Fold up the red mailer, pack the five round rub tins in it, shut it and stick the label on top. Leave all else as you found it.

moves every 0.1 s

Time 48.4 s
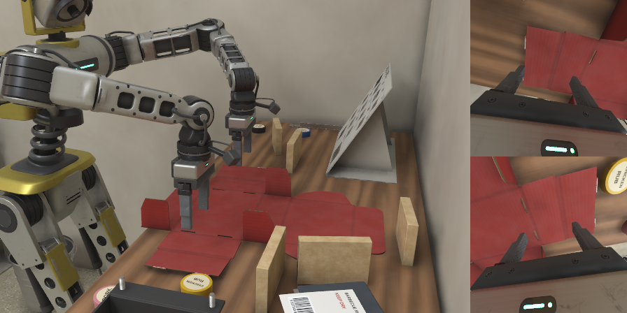C520 R479616466499600496473496404089e416541440 L504616553502600504473504404090e481540617

R501490505506500498500 L498490494494500501500
R496490486510500497500 L503489514489500503500
R492496471512500497500 L508496529488500504500
R490507466511500497500 L510507534490501503500
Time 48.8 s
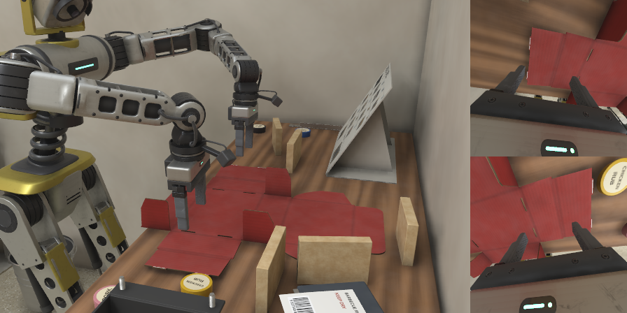C520 R477614459503600510473510404089e409542435 L506614560498599489473489404090e478542627

R493510474507500498500 L507510525493500502500
R497505488 L503505511
R500500498
hold
R500501500
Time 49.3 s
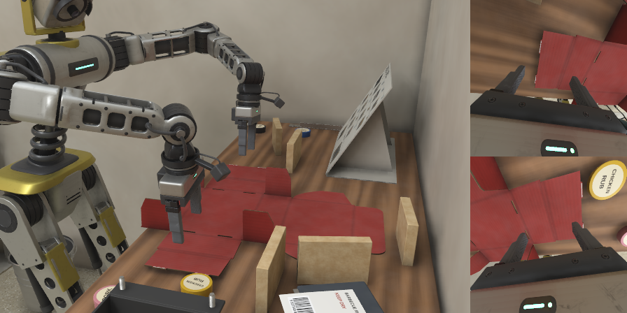C520 R476616454504599514473514405089e405545432 L507616564497599485473485405090e475545634

R500512488499499500500e501503500 L498511493502499500500
R500527472497498501500e504508501 L494527483503498499500
R500534473497498501500 L494534483503498499500
R501531489 L497530491e506508485
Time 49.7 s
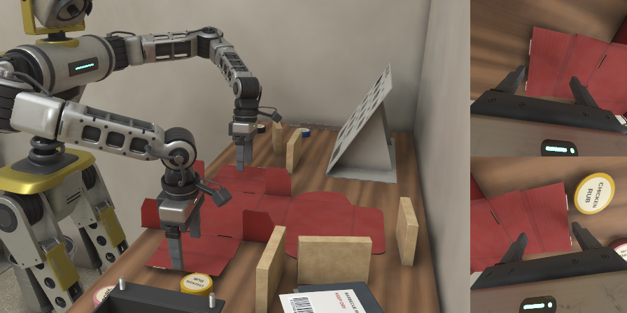C520 R476627445503599511475511404089e406548432 L505626559498599489475489404090e478547628

R501519503 L498519495e503505492
R502507509 L497507492
R503494509502500499500 L498495491497500501500
R502485508506500498500 L498486492493500502500
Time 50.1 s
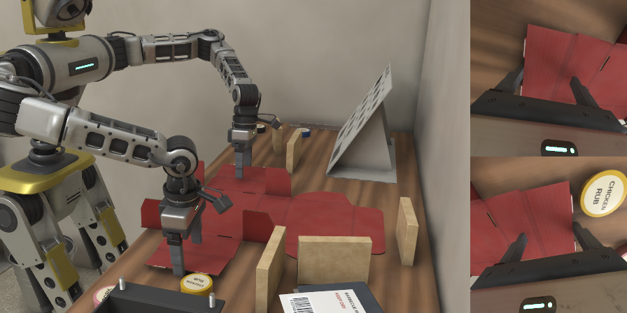C520 R476628447503599512475512404090e407550433 L505628557497599487476487404092e479549626

R503479510510499497500 L498480490490501502500
R503478512511499497494 L496479488489501502493
R504481514512500497500 L496481486488500503500
R504483515513500497476 L496484486488500503481
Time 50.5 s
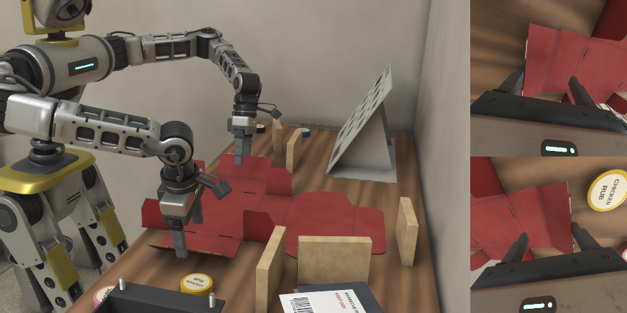C520 R477620451507596526476527407071e404549431 L504620553494596473476473407071e478548630

R502489512510500498500 L497488490490500503500
R502496509506499499476 L497494491494501502475
R502503508499499500500 L498501494501501500500
R501508506491500502473 L498506495509500498474
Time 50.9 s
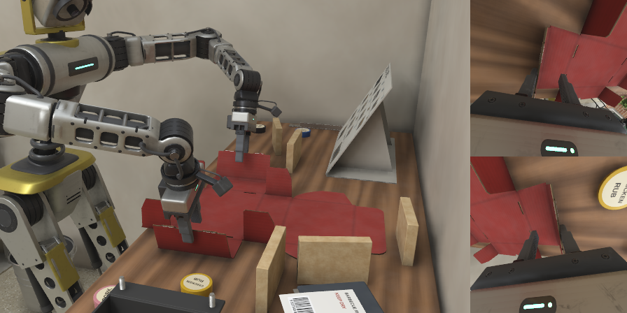C520 R478618454508595529477530407028e403550431 L503618551493595470476470408028e477549631

R501509504485500504500e514489508 L499509497515500496500e509487472
R500508502483500505484 L500509498517500495483e509488468
R500506499484500504500 L501505501516500495500e506490474
R501502504488499503500 L499500497511500497500
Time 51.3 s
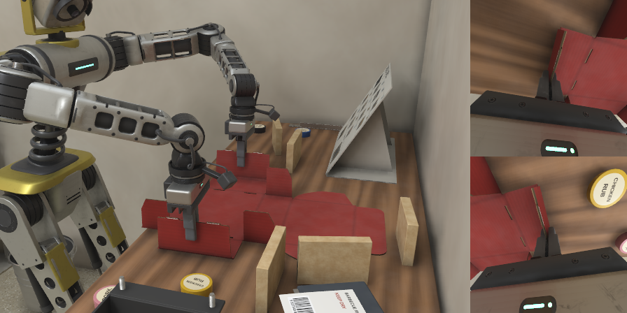C520 R478621453502600504475505403002e409546434 L503621551499600495475495403003e480544620

R500500501493500502500 L500500500507500498500
R500500500
hold
hold
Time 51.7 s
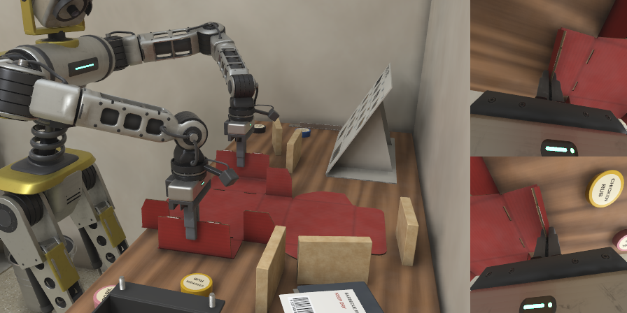C520 R478621453501600501475501403002e411545435 L503621551500600498475498403002e481543617

R501495500 L501497498
R502489500 L501492496
R502485502 L500487494
R502483505 L499484493
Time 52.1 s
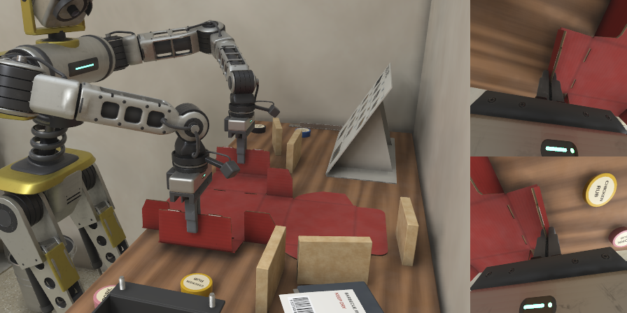C520 R479617454501600500475500403002e411543436 L503617550500600499475499403002e481542616

R502482509500499500500 L498482491
R503482512 L497482489
R504483514 L496482486
R504484516 L495484484
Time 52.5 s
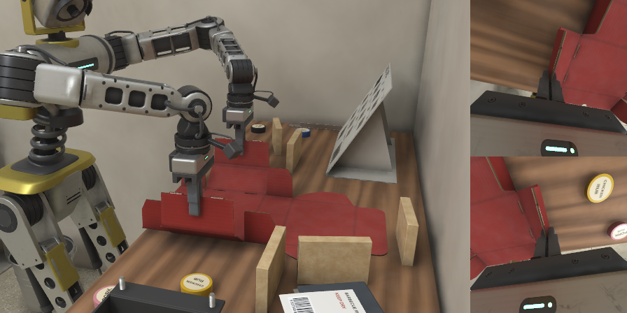C520 R480609458500600499475500403002e412540437 L502610545501600500475500403002e481539613

R505486519e507490507 L495486481
R505488521 L495488479
R506491522 L494491478e500494483
R506494523 L494494477e500496482
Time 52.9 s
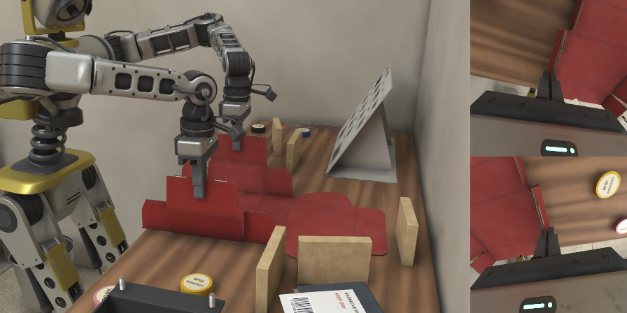C520 R482604466500600499475499403002e415536440 L500604537501600500475500403003e481536607

R506497522 L495498478e500498483
R505500519 L495500481
R503501512 L497502488
R501502504 L499503496
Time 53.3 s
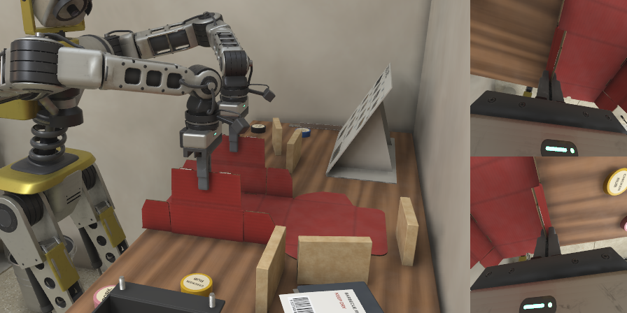C520 R483603472500600500475500403002e418535443 L498603531500600499475500403003e481535600

R498503492 L503504508
R495505482 L505506518
R494509476 L507510524
R494513475500500500540 L507513525500500500540
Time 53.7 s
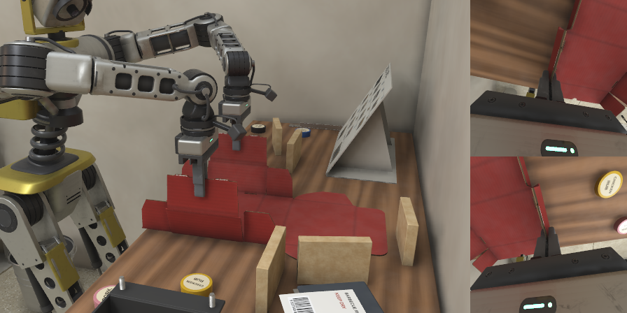C520 R481604464501600500475500403003e415537440 L500605539500600499475499403005e481536607

R494516477500500500540 L506517522500500500540
R495515480500500500540 L505516519500500500540
R497509489500500500522 L503509511500500500522
L501503504
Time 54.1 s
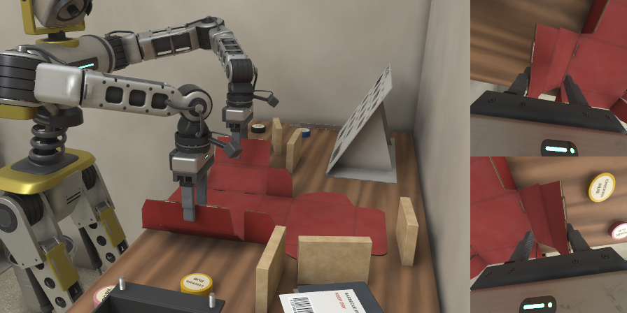C520 R479610458500600500476500403064e412540437 L502610545500600499475499403065e481539613

hold
hold
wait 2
R501479502500498500505 L500484501500500500504e497489502
R502461506500495500507e498481504 L498469501500500500497
